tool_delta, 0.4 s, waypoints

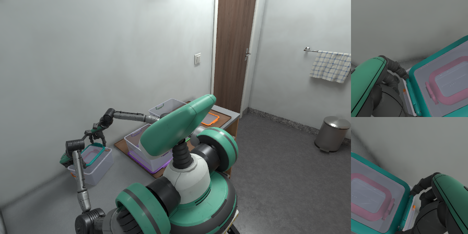R -505 719 879, -4 99 -15, -95 1 31, 46, tips 14 5 125, 14 89 126, 6 45 63, -10 43 56, -22 42 51. L -561 723 721, 5 99 14, 95 0 -31, 47, tips 13 -3 124, 14 -86 125, 6 -45 62, -10 -43 56, -22 -42 50. Base. Camera 866, -3 54 84, 100 6 0

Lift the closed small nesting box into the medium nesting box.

R494500543500500500485t501506500i502491500m500500501r500500501l500500500 L493500542500500500484t503489501i501509500m500500500r500501501l500500500 B500500500
